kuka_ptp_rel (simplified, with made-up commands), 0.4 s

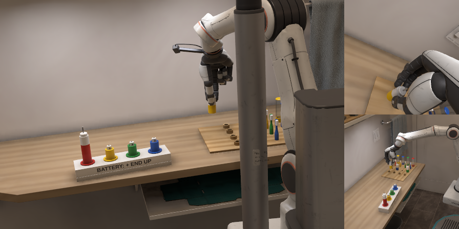R joints -17 16 90 -38 50 28, 716 150 149, 0 -1 -100, 98 -19 1, 19, tips 22 45 176, 34 86 177, 9 85 178, -15 60 80, -31 60 72. Torso joints 407. Camera -914 320 639, 95 -2 -31, -4 -100 -8

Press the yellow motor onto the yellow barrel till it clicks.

PTP_REL {A1 -7.57, A2 -4.09, A3 3.00, A4 1.70, A5 0.16, A6 -3.24}
GRIP(4.8)
